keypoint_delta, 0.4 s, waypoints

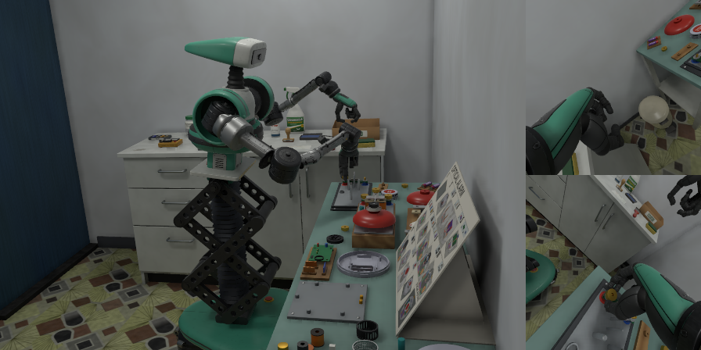R 277 601 2005, 0 100 0, 6 0 100, 23, tips 15 31 124, 24 68 125, 6 69 125, -9 40 63, -21 39 57. L 339 455 2306, 0 100 0, -95 0 32, 12, tips 18 -28 106, 18 -66 108, 6 -43 74, -9 -40 66, -22 -39 59. Base. Camera 648, -2 28 96, 100 7 0

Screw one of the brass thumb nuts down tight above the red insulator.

R500499501522500510477500490t500500500i500491500m500499500r500500503l500500503 L500500501496501501504501498i500500499m500500500r500500500l500500499 B500500500
